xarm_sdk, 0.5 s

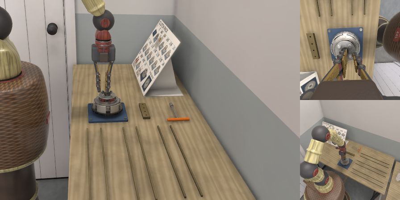R 414 75 936, -1 0 -100, -99 -10 1, 18. Base. Camera 469 -1273 1544, 10 89 -44, 100 -8 6
arm.set_servo_cartesian([414.3, 75.3, 936.3, 179.6, -0.1, -84.2])
arm.set_gripper_position(117)
base.move(0.0, 0.0, 0.0)

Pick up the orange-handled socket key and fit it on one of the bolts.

arm.set_servo_cartesian([437.1, 70.3, 963.0, 179.5, -0.2, -71.3])
arm.set_gripper_position(374)
base.move(0.1, -0.1, 0.0)
